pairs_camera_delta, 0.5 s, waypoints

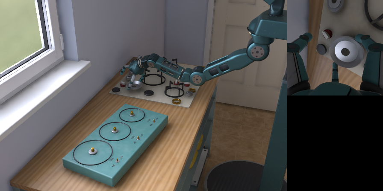R -80 -90 2063, -36 65 67, 73 65 -23, 121, tips 0 -74 153, 58 33 153, -58 33 153. Base. Camera 1004, -1 -87 -49

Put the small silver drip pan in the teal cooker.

position x=-17 y=+35 z=-106 rotation rx=+0.2 ry=-7.3 rz=-4.2 grip=-19 thumb thumb_x=+0 thumb_y=+0 thumb_z=+0 index index_x=-8 index_y=-4 index_z=+1 middle middle_x=+8 middle_y=-4 middle_z=+1 | base forward=+0 left=+0 turn_left=+0.0
